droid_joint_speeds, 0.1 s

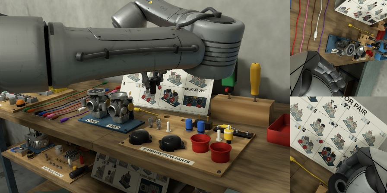R joints 73 47 -53 97 -127 86 -120, 670 -96 974, 0 0 -100, 100 -1 0, 32, tips 14 24 134, 26 74 135, 7 69 135, -11 45 64. L joints 52 64 -42 52 -38 112 -129, 576 361 1089, -58 -80 18, -27 39 88, 22, tips 15 -31 134, 25 -69 136, 6 -70 135, -11 -70 131. Torso joints 663. Base. Camera -33 -636 1204, 74 60 -30, 61 -79 -8

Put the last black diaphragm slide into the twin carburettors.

[0.25, -0.42, -0.11, 0.05, -0.07, 0.32, 0.42, 0.84, 0.000, 0.000, 0.000, 0.000, 0.000, 0.000, 0.000, 0.000, 0.000, 0.000, 0.000, 0.000, 0.00, 0.00, 0.00, 0.00, 0.00, 0.00, 0.00, 0.79, 0.000, 0.000, 0.000, 0.000, 0.000, 0.000, 0.000, 0.000, 0.000, 0.000, 0.000, 0.000, 0.000, 0.000, 0.000, 0.00]
